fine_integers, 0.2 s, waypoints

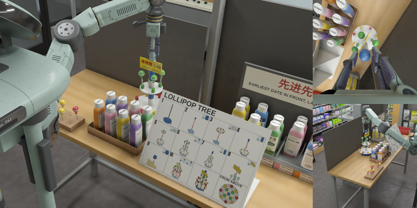R 795 -99 306, 0 0 -100, 92 39 0, 39. Base. Camera -383 -745 946, 74 39 -55, 49 -87 4
79516,-9900,30613,-17295,-26216,-6,3850,0,0,0

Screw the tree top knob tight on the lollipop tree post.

79516,-9900,30613,-18311,-25517,-7,1752,-8,3,-1
